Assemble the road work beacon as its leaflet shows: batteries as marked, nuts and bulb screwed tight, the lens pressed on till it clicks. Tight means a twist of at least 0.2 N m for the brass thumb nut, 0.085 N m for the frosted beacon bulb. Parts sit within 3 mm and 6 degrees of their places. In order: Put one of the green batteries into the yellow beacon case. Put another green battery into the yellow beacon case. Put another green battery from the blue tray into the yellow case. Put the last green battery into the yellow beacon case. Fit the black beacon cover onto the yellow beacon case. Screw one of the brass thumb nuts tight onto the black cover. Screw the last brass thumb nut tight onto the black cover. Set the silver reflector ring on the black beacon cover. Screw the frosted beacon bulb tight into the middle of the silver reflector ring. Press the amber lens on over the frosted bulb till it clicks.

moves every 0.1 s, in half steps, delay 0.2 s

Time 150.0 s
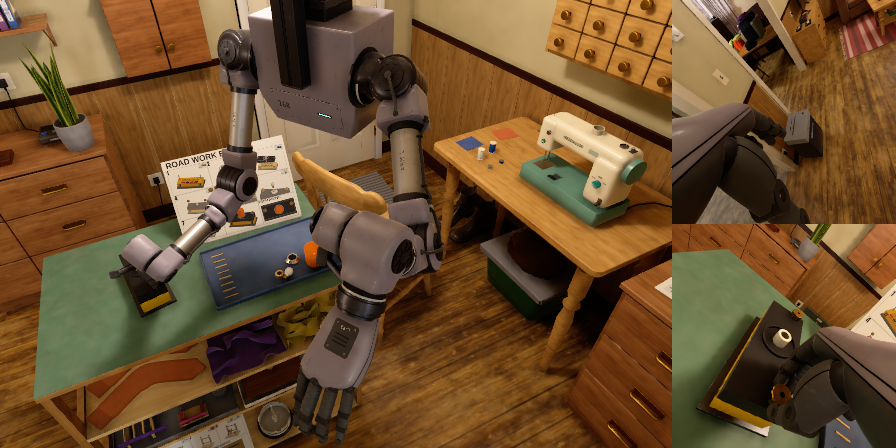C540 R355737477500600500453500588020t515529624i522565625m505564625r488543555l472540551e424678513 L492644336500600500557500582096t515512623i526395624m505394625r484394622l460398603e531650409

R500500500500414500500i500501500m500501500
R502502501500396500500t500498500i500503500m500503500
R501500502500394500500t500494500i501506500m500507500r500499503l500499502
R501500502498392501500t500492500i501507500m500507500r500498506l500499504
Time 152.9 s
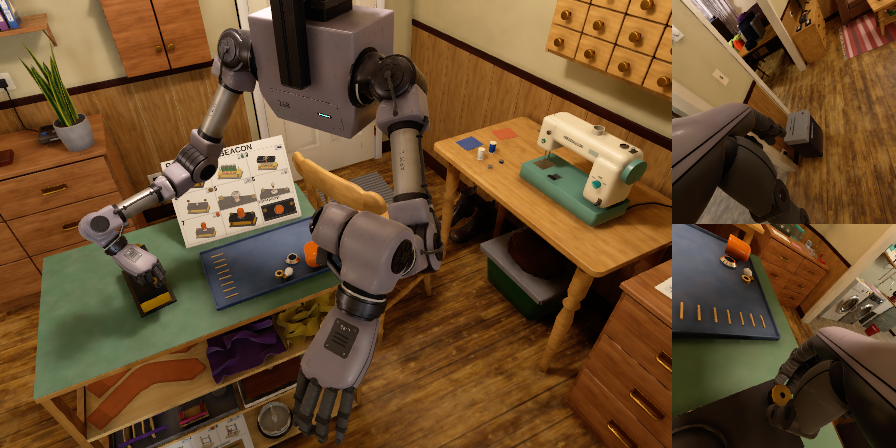C540 R355737477500600500595500468019t515529624i522564625m505564625r489540564l473538558e393671529 L492644336500600500557500582096t515512623i526395624m505394625r484394622l460398603e531650409

R500500500500586500500l500500498
R500498500500604500500r500500497l500500498
R499498498498610501500
R499500498498610501500t505526491i499487496m500487495r500501497l500501498
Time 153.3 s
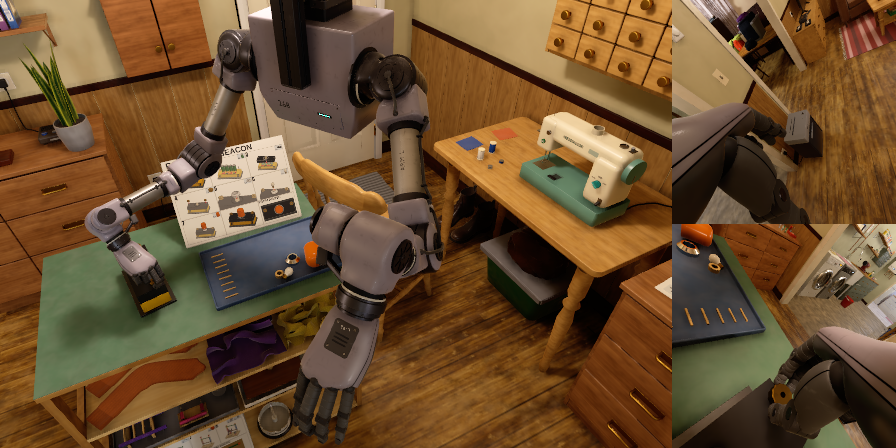C540 R356737477500600501573501431018t514530624i522563625m505563625r489540561l473538555e396674545 L492644336500600500557500582096t515512623i526395624m505394625r484394622l460398603e531650409

R499500498498606501500
R499500498499608502500t504525491m500488495r500501498l500501498
R499500498499608502500t503524491i499488496m500489495r500501498l500501498
R498500499499608502500t503523492m500489496r500501499
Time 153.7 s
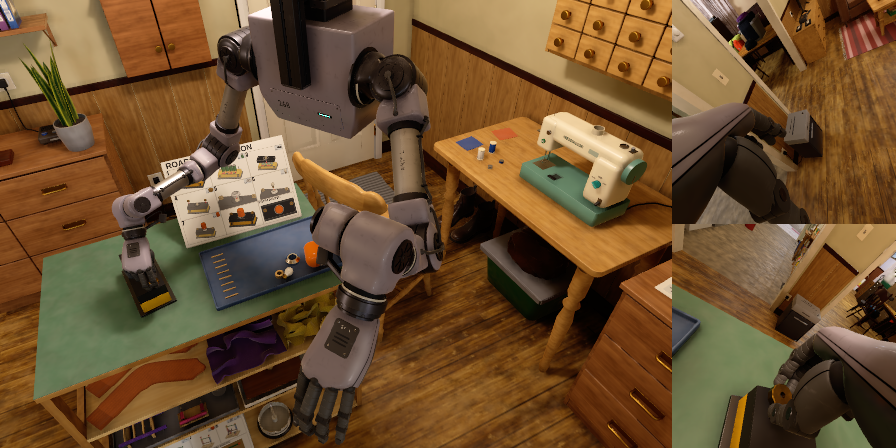C540 R356737477501600501503501400018t515530624i522563625m505563625r488541557l473539553e410678559 L492644336500600500557500582096t515512623i526395624m505394625r484394622l460398603e531650409

R498500499501610502500t503522493m500490496r500502499l500501499
R498500499501608502500t503521493i499489497l500501499
R498500499502610501500
R498500501502608501500t503520493i499490497m500491496
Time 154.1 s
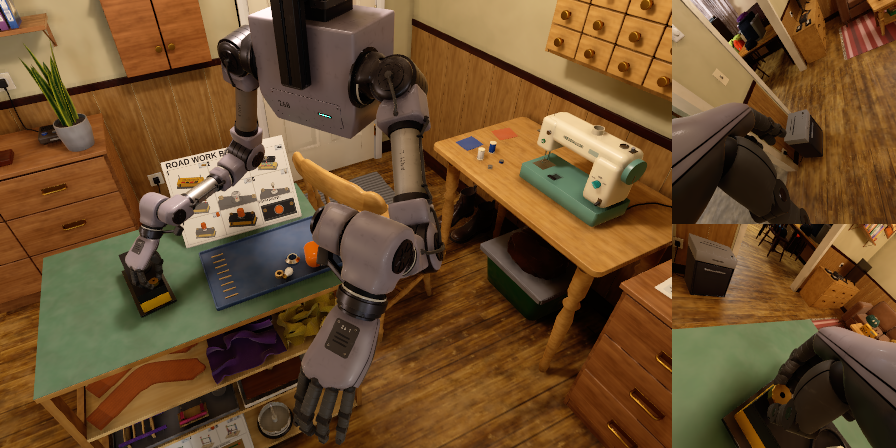C540 R356737477501600500433500426019t515529624i522563625m505563625r488543556l472540551e428683553 L492644336500600500557500582096t515512623i526395624m505394625r484394622l460398603e531650409

R498500501502610501500
R498500501502610501500
R498500501504610501500
R498500501504608499500t503522493
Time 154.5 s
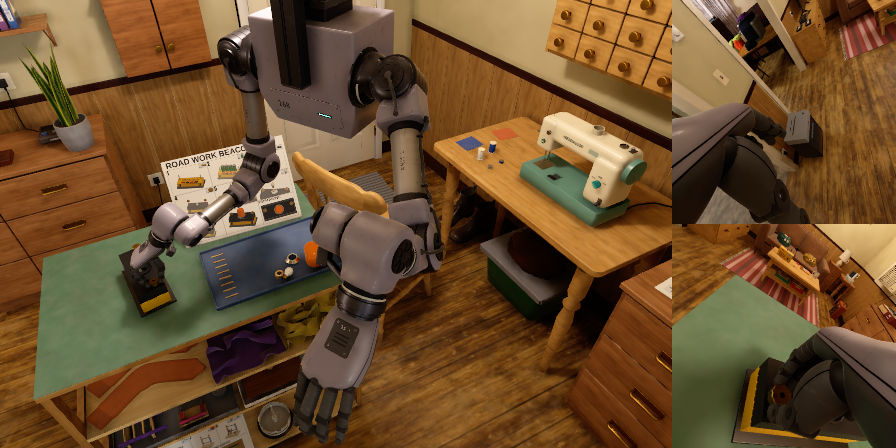C540 R356737477500600498400500495019t515529624i522563626m505563625r488543556l472540551e436684536 L492644336500600500557500582096t515512623i526395624m505394625r484394622l460398603e531650409

R498500501504608499500t503523492i499489496m500490496
R500500500504610499500t504523492
R500498500504602499500
R501498502503566497500t505524492
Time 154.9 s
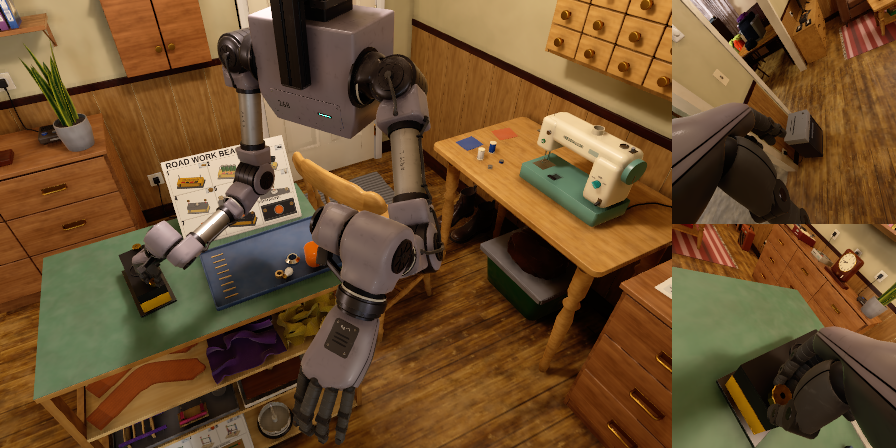C540 R355737477499600499425501566018t514529624i522563625m505563625r488543556l472540551e429680518 L492644336500600500557500582096t515512623i526395624m505394625r484394622l460398603e531650409

hold
hold
R500498500502500499500
hold
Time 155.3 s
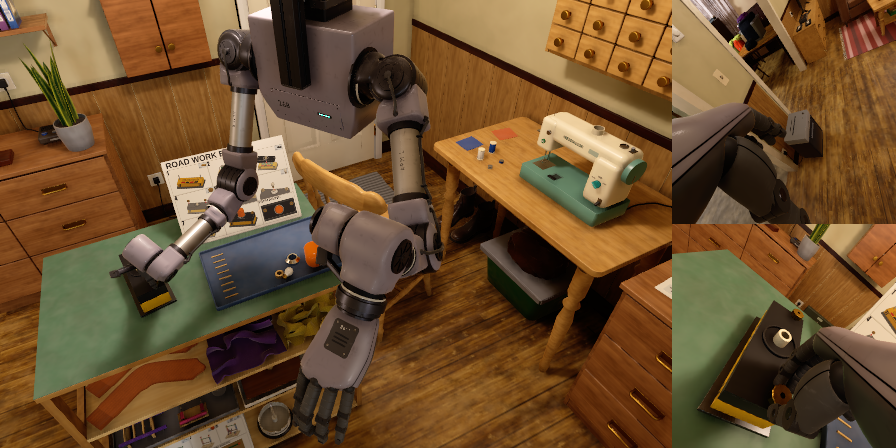C540 R355737477500600499455500589018t515530624i522563625m505563625r488543556l472540551e423678512 L492644336500600500557500582096t515512623i526395624m505394625r484394622l460398603e531650409

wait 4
R499498502
hold
hold
Rt501512497i500494499m500495498
R501498502500498500500t499500500i500499500m500499500
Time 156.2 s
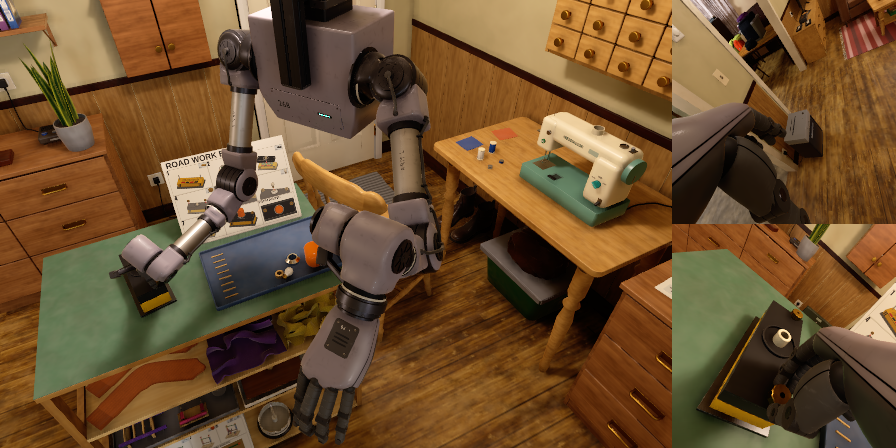C540 R355737477500600500455500589019t515529624i522563625m505563625r488543556l472540551e423678512 L492644336500600500557500582096t515512623i526395624m505394625r484394622l460398603e531650409

R500498500500490500500t500499500i500501500m500501500
R500500500500478500500
R500500500500446500500t501501500i500501500m500501500
R500500500500414500500t500500499i500501500m500501500
R502502501500398500500t500496500i500505500m500505500
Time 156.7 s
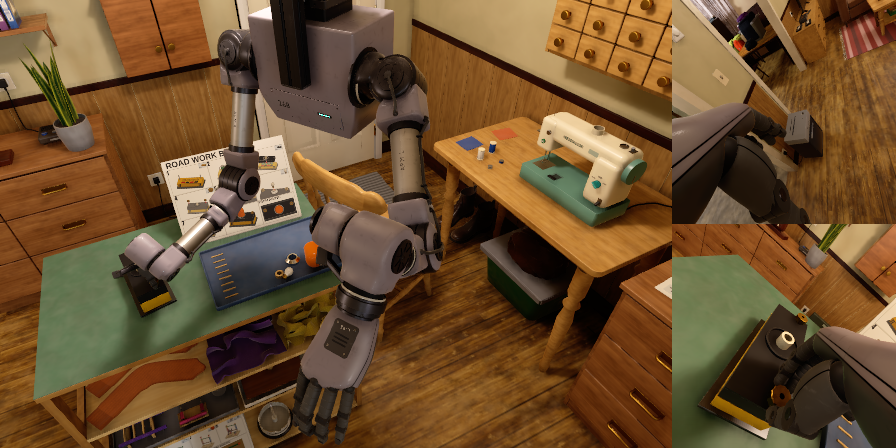C540 R355737477500600500439500579023t515527625i522565626m505565625r488543556l472540551e426679516 L492644336500600500557500582096t515512623i526395624m505394625r484394622l460398603e531650409

R502500501500392500500t499492500i501508500m500508500r500498504l500499504
R501500502498392501500t499494500r500499505l501497505
R500500500498392501500t500497500r500499505l501498506
R500500500498392501500r500499505l500499504
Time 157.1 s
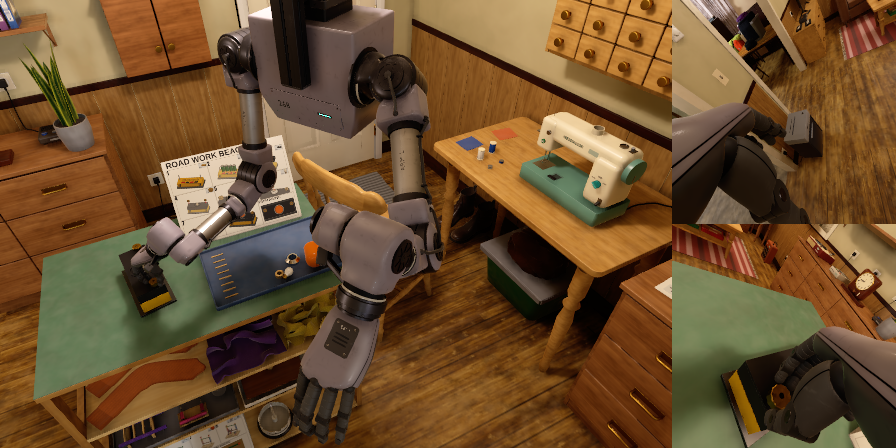C540 R355737477501600501401501516036t515521624i523572626m505572626r488542559l473539554e435684533 L492644336500600500557500582096t515512623i526395624m505394625r484394622l460398603e531650409

R500498500498390501500r500499505l500500503
R501498502498390501500r500499504l500500502
R500500500498394499500
R500500500498392499500r500499501l500500501
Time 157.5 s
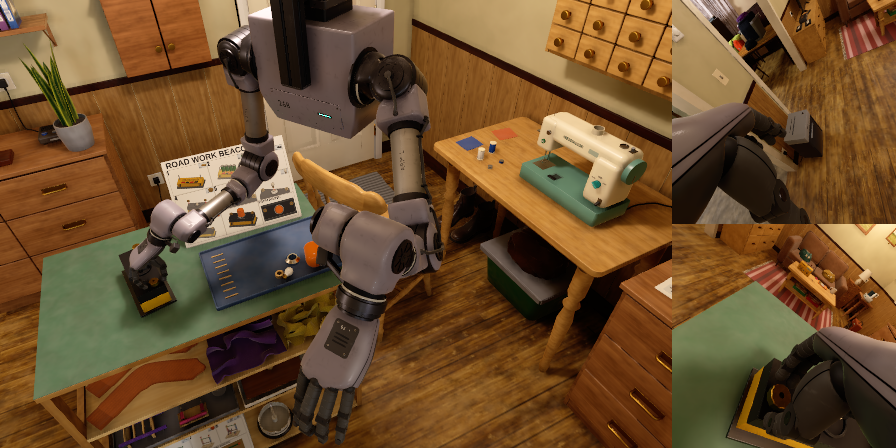C540 R356737477500600502418501443038t515520624i523573626m505573626r489541565l473538559e431683549 L492644336500600500557500582096t515512623i526395624m505394625r484394622l460398603e531650409

R498498501498390499500
R498498501497392497500
R499498498497392497500t500502500i500498500m500498500
R500498500499390496500t500504499m500498499
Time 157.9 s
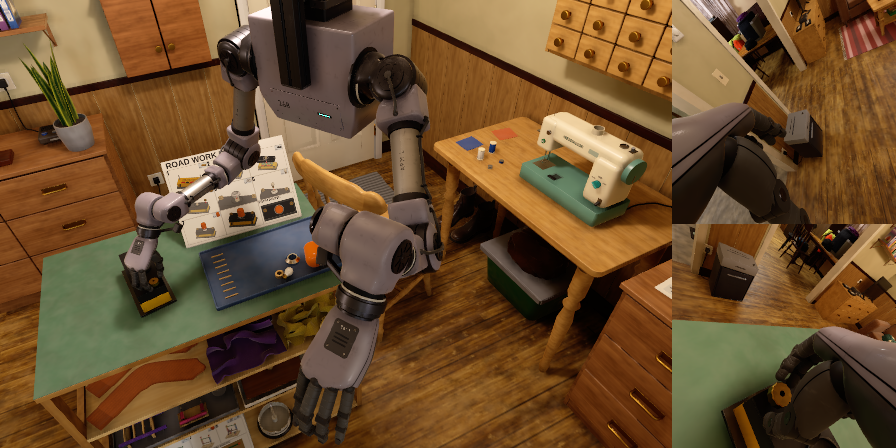C540 R356737477499600501481501402038t515520624i523573626m505573626r489540566l473538559e414679559 L492644336500600500557500582096t515512623i526395624m505394625r484394622l460398603e531650409

R500498500499390498500t500510498i500495499m500495498r500500498l500500498
R498496499499392496500t500501500i500499500m500499500r500500501l500499500
R499496498499392496500r500500501l500500501
R499496498499390496500r500500501l500500501
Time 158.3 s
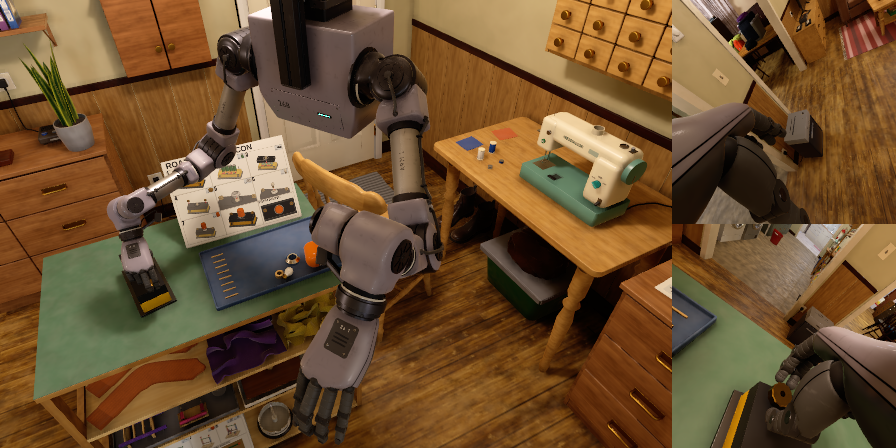C540 R355737477499600501554501416027t515527623i522569625m505569624r489540565l473537558e398674549 L492644336500600500557500582096t515512623i526395624m505394625r484394622l460398603e531650409

R501498498501398498500t500500501i500498500m500499500
R501498498501434498500t500504500i499494500m500495500
Rt500505500
Rt500506500i499494500m500495500
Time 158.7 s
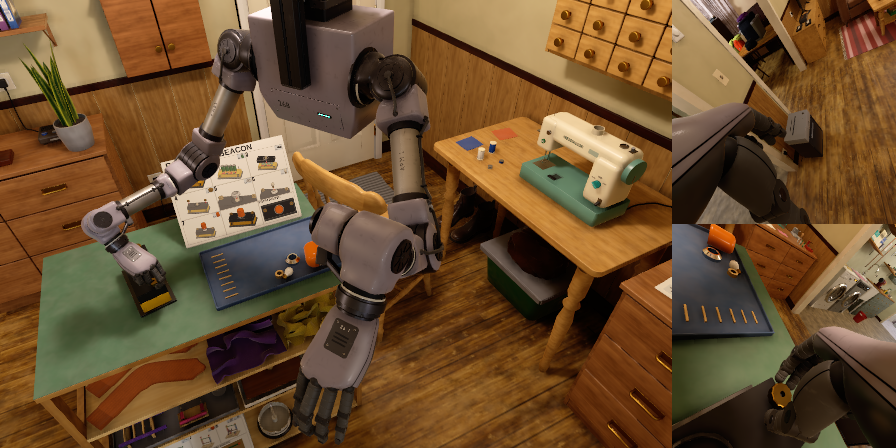C540 R355737477500600499594500467029t515524625i522568626m505569625r489540566l473537560e393671529 L492644336500600500557500582096t515512623i526395624m505394625r484394622l460398603e531650409

Ri500499500m500495500
Rt500501500i500498500m500499500
Rt501510497i499493498m500496498r500500499l500500499
Rt502519493i499488496m500492496r500500497l500500497
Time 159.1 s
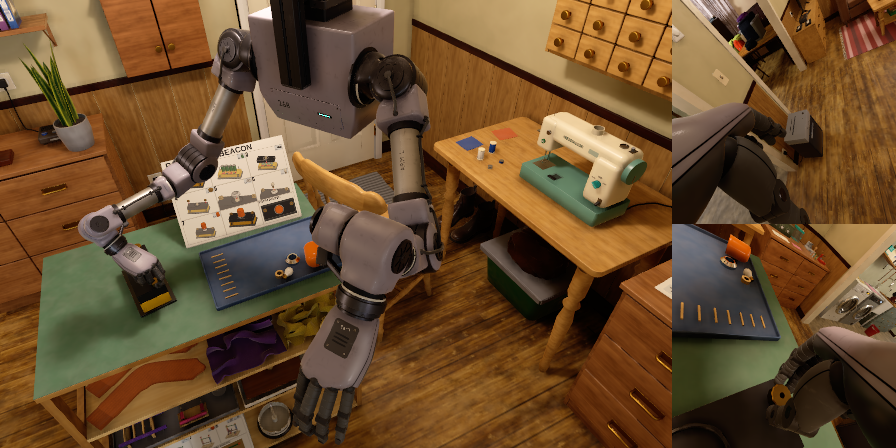C540 R355737477500600500595500468021t515528625i522565626m505565625r489540566l473537559e393671528 L492644336500600500557500582096t515512623i526395624m505394625r484394622l460398603e531650409

R500500500500506500500
R499498498500518500500t502519494i499488497m500491497r500500497l500500497
R499498498500552500500r500500497l500500498
R500500500500586500500t502519494l500500498
R500500500500604500500i499488496r500500497l500500498
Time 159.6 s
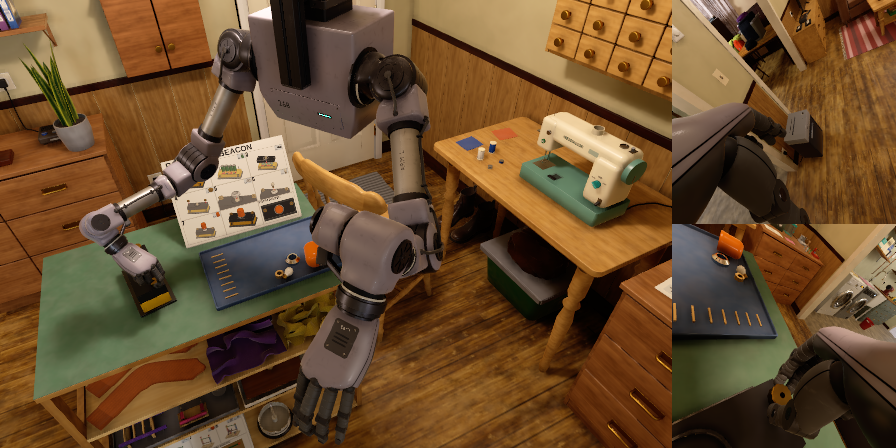C540 R355737477500600501588500453019t515529624i522564626m505563625r489540562l473538556e393672533 L492644336500600500557500582096t515512623i526395624m505394625r484394622l460398603e531650409

R500500500498606501500t502521493m500491496l500501498
R500500500499606502500t502523492i499487495m500490496r500501497l500501498
R500500500499610502500t502525491i499486495m500489495l500501498
R498500499498608501500r500501498
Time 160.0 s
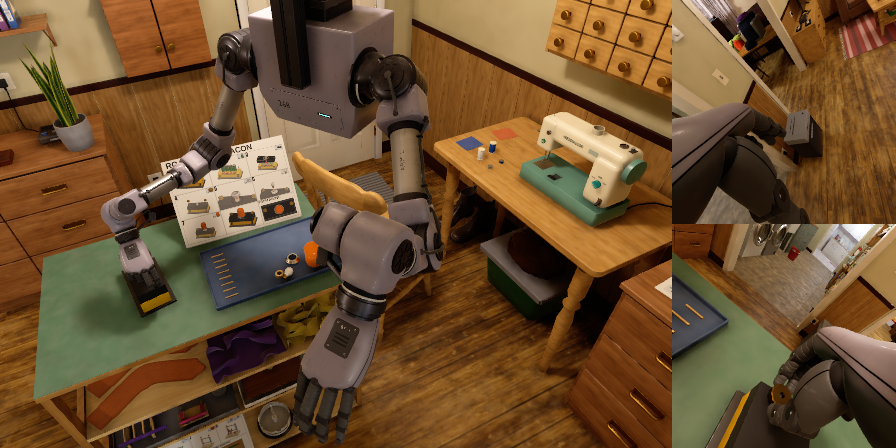C540 R356737477500600501532501405018t515530624i522563626m505563625r489540559l473538553e402675554 L492644336500600500557500582096t515512623i526395624m505394625r484394622l460398603e531650409

R498500501498608501500r500501498l500501499
R498500501501608502500i499486495l500501499
R498500501501608502500
R498500501501610502500t503525491r500501500l500501499
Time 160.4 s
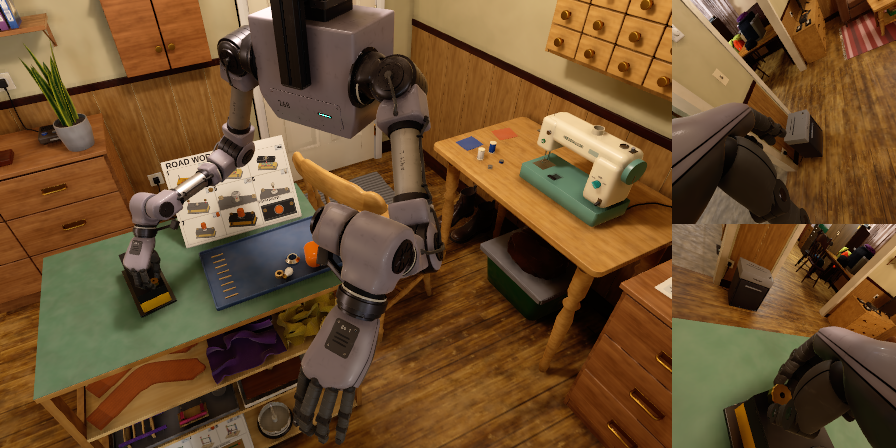C540 R356737477501600500457500410018t515530624i522563625m505563625r488542556l472539551e419680558 L492644336500600500557500582096t515512623i526395624m505394625r484394622l460398603e531650409

R498500501502608501500
R498500501502610501500
R498500501502610501500
R498500501502606501500
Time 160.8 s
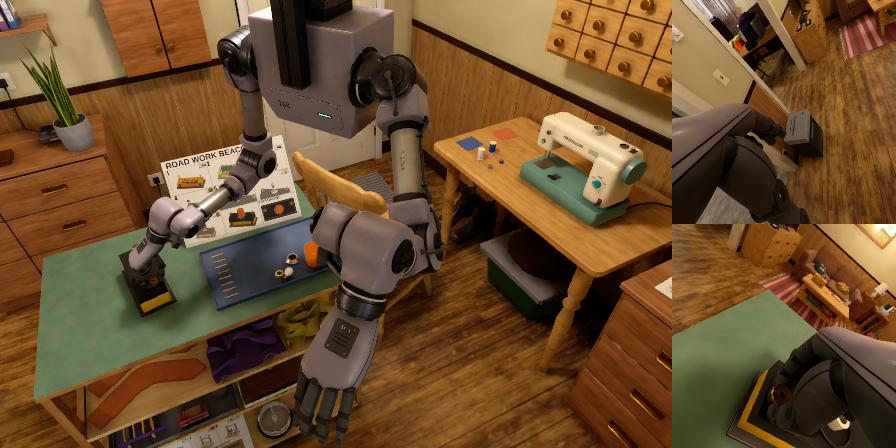C540 R356737477501600499406501467018t515530624i522563625m505563625r488543556l472540551e434684545 L492644336500600500557500582096t515512623i526395624m505394625r484394622l460398603e531650409

R498500501502606501500
R499500502502608501500
R499500502502610499500
R499500502501608498500
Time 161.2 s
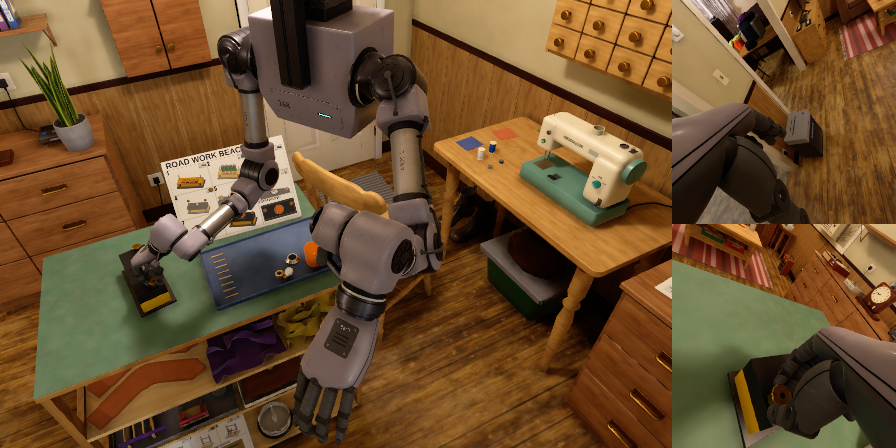C540 R355737477500600499409500542018t515529624i522563625m505563625r488543556l472540551e434683527 L492644336500600500557500582096t515512623i526395624m505394625r484394622l460398603e531650409

R499498502503600497500
R499498502504566499500
Rt503524491i499487496m500490496
hold
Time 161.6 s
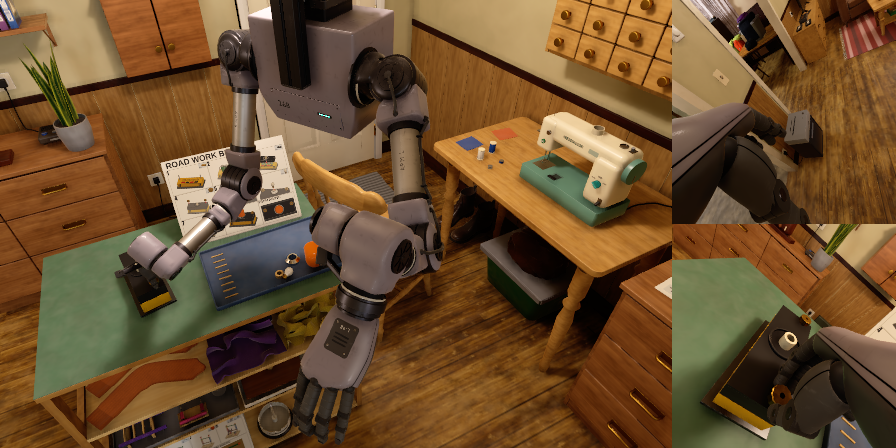C540 R355737477499600500453500589018t514529624i522563625m505563625r488543556l472540551e424678513 L492644336500600500557500582096t515512623i526395624m505394625r484394622l460398603e531650409

Rt503517495i499491497m500494498r500501499
Rt502514496i499493498m500495498
Rt501505499i500497499m500498499r500499500
R501500502499498498500t499500500i500501500m500500499r500499501
R500500500500492500500m500501500
